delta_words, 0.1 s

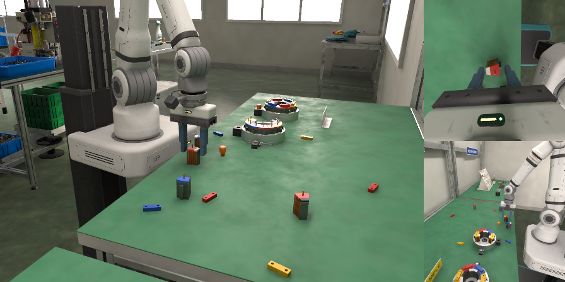R -46 350 877, 0 100 0, -89 0 45, 46. Base. Camera 389, 0 35 94, 100 -1 0

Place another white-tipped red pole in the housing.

R down 1 near 1 tipaway 0 close 40 B500500500
